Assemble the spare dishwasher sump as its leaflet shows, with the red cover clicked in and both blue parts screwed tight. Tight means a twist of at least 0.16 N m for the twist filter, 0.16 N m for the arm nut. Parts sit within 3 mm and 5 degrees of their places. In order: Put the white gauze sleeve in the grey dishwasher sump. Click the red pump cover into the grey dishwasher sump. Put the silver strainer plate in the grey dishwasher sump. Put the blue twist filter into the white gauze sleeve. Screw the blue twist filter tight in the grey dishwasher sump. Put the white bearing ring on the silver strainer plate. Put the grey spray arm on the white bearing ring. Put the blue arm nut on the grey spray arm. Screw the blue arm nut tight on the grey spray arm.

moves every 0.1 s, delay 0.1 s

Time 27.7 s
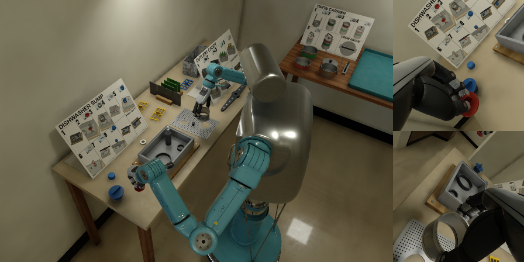C545 R517776560500600500437500422066t515502625i524583625m506583626e593754599 L455763438500600499578500437001t516461624i524444625m506445625e515751377

L523510557500498500500e487521539
L523510557500498500500e487519542
L523511556501498500500
L523511556501498500500
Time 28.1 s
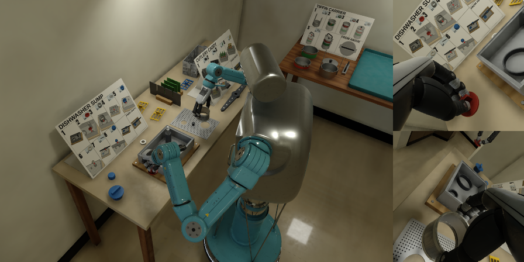C545 R517776560500600500437500422066t515502625i524583625m506583626e593754598 L466767462500600500580500440001t516461624i524444625m506445625e510760393

L523511556500498500500
L523511557500497500500
L523511557
L522511556500498500500e496502546
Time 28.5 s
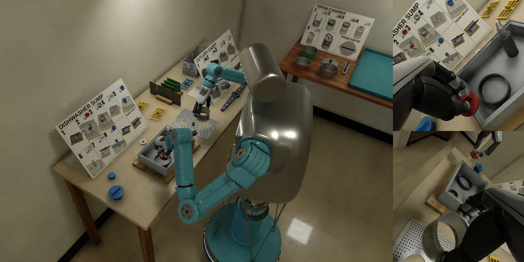C545 R517776560500600500437500422066t515502625i524583625m506583626e593754599 L476772486500600500583500444001t516461624i524444625m506445625e508766413

L522511554500498500500e489492539
L521512551501498500500e485485533
L517513542501498500500t502488496i498506498e489487527
L513513531501498500500e498494523
